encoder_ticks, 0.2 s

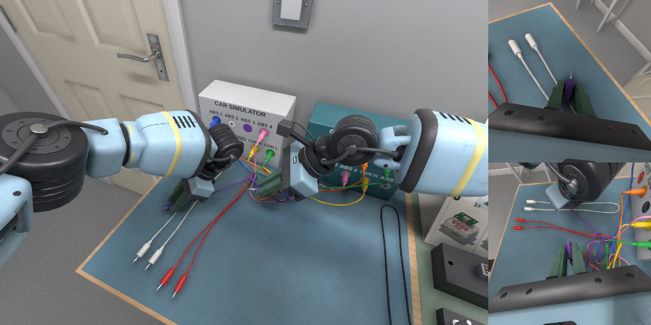R joints 110 40 -94 105 -82 44 -24, 509 -43 111, 10 66 -75, 99 -14 1, 11. L joints 113 5 -119 62 -89 104 166, 533 176 20, -22 63 -75, 94 34 0, 23. Torso joints 409. Base. Head 0 46. Camera 193 0 516, 70 0 -72, 0 -100 0
3294,2506,980,3242,1119,2546,1773,11,3338,2103,696,2748,1038,3227,3937,23,409,0,0,2048,2048,2569

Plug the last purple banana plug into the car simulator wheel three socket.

3294,2505,980,3239,1120,2547,1771,0,3327,2102,693,2736,1033,3219,3932,23,409,0,0,2048,2048,2569
